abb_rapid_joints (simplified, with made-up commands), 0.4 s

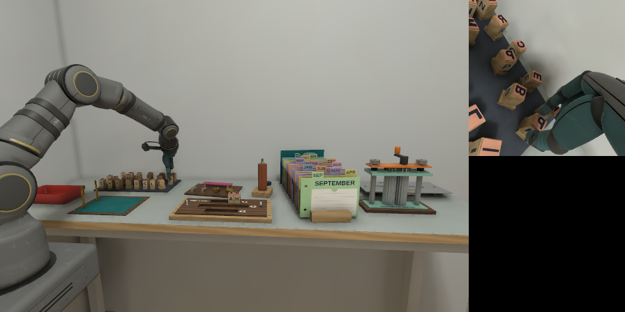R joints 12 37 -9 81 44 38 -64, 610 -103 47, 0 0 -100, 96 29 0, 13, tips 13 21 105, 13 57 106, 5 36 62. Torso joints 441. Base. Camera -308 -474 292, 98 12 -18, 12 -99 -2
MoveAbsJ [11.7,37.5,-8.9,80.6,43.6,37.9,-63.6], v10, fine, tool0;
g_MoveTo 13.3;
Set_thumb [12.6,20.9,104.5];
Set_index [13.2,57.3,105.7];
Set_middle [5.0,36.3,62.4];
Set_torso [440.8];
Set_base [0.0,0.0,0.0];

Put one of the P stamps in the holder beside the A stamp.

MoveAbsJ [11.6,38.1,-9.0,81.0,44.8,37.2,-64.8], v20, fine, tool0;
g_MoveTo 11.9;
Set_thumb [12.6,22.8,104.5];
Set_index [12.6,55.4,105.7];
Set_middle [4.7,36.6,61.9];
Set_base [-0.1,-0.1,0.0];
